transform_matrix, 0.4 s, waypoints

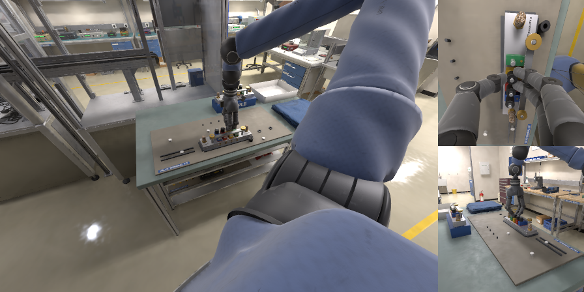R 510 -593 99, 0 0 -100, -89 45 0, 9, tips 0 -18 176, 15 14 178, -15 14 178. Base. Head -48 44. Camera 108 -69 585, 48 -53 -70, -74 -67 0
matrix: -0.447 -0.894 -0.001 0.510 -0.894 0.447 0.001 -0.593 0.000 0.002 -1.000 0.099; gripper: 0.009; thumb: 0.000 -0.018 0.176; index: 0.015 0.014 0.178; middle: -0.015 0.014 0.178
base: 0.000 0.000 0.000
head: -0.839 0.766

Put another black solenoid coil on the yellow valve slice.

matrix: -0.447 -0.894 0.000 0.510 -0.894 0.447 0.000 -0.594 0.000 0.000 -1.000 0.096; gripper: 0.000; thumb: 0.000 -0.010 0.173; index: 0.015 0.007 0.176; middle: -0.015 0.007 0.175
head: -0.838 0.766
